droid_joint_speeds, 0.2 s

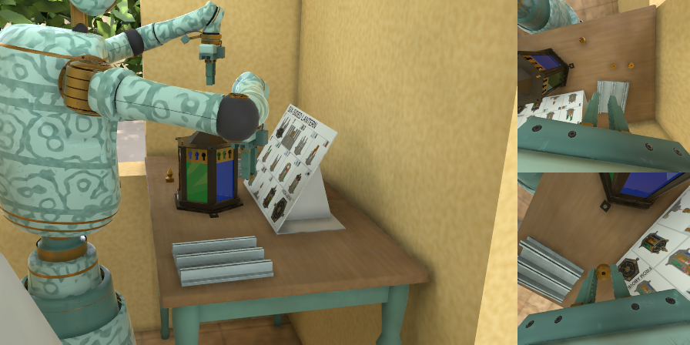R joints 89 44 -83 112 120 -113 -27, 455 -180 935, 0 1 -100, 74 67 1, 25. L joints 109 52 -79 90 151 -140 -120, 516 317 1102, -1 0 -100, 56 83 0, 17. Torso joints 293. Base. Camera -42 -1388 1336, 38 88 -29, 92 -39 2

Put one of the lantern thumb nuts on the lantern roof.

[0.50, -0.57, -0.07, -0.31, 0.52, -0.20, 0.39, 0.87, 0.00, 0.00, 0.00, 0.00, 0.00, 0.00, 0.00, 0.85, 0.000, 0.000, 0.000, 0.00]
